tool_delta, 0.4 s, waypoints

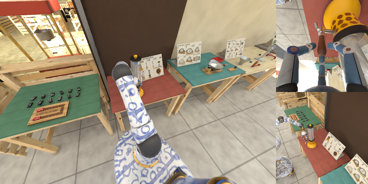R 1 668 673, 41 90 17, 11 -23 97, 37, tips 0 -27 146, 23 12 146, -23 13 146. Base. Camera 873, 0 74 67, 100 0 0

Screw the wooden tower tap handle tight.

R497501501463522414501t500499500i500500500m500499500 B500500500
